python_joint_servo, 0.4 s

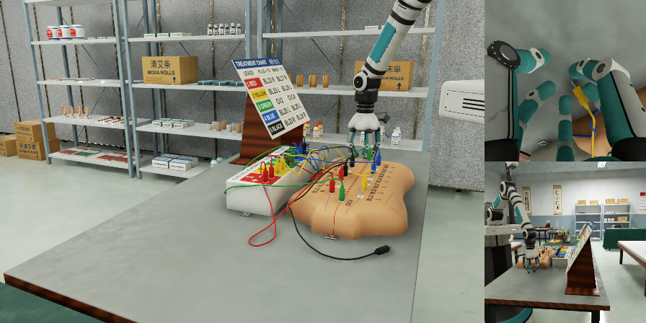R joints -8 54 94 0 33 -123, 615 81 41, 0 0 -100, -66 75 0, 52, tips 0 -41 147, 19 -6 146, 18 25 147, -18 25 147, -20 -6 146. Torso joints 767. Base. Camera -521 894 395, 92 -30 -27, -31 -95 -1
arm.servo_j([-0.143, 0.934, 1.634, 0.000, 0.572, -2.155])
arm.gripper.move(0.052)
arm.move_thumb(0.000, -0.041, 0.147)
arm.move_index(0.019, -0.006, 0.146)
arm.move_middle(0.018, 0.025, 0.147)
arm.move_ring(-0.018, 0.025, 0.147)
arm.move_little(-0.020, -0.006, 0.146)
torso.move(0.767)
base.move(0.000, 0.000, 0.000)

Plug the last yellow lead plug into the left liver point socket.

arm.servo_j([-0.218, 0.854, 1.735, -0.002, 0.552, -2.093])
arm.move_thumb(0.000, -0.041, 0.146)
arm.move_index(0.019, -0.007, 0.147)
arm.move_middle(0.019, 0.026, 0.146)
arm.move_little(-0.020, -0.007, 0.147)
